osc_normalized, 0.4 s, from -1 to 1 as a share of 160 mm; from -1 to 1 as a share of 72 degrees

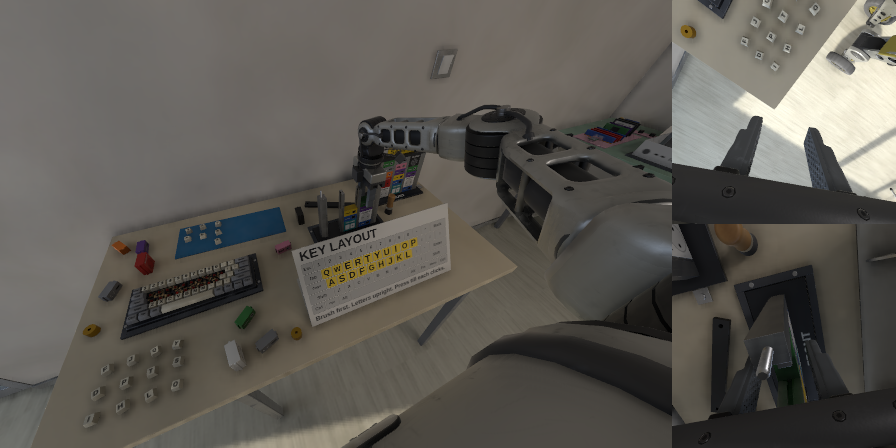R 575 -350 120, 0 0 -100, -100 5 0, 44. L 300 380 259, 0 0 -100, -94 -35 0, 44. Base. Head -25 45. Camera 114 -34 557, 64 -30 -71, -42 -91 0

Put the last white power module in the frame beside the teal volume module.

[0.001, 0.001, 0.175, 0.000, 0.000, 0.000, 0.20, 0.000, 0.000, 0.000, 0.000, 0.000, 0.000, 0.20, 0.000, 0.000, 0.000, 0.000, 0.000]
